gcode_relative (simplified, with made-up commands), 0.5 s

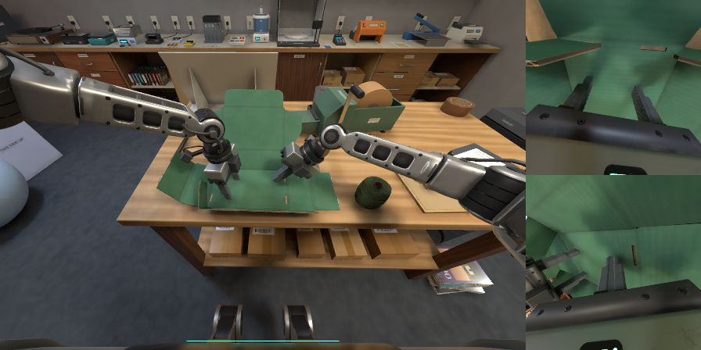R 476 -44 19, 2 64 -77, -2 -77 -64, 0. L 446 94 16, -3 -13 -99, 98 -20 0, 65. Base. Head 0 49. Camera 116 0 439, 66 0 -75, 0 -100 0

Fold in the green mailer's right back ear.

T1 G91 G1 X27.2 Y-55.7 Z72.3 A-7.9 B5.1 C-8.2 S0.3
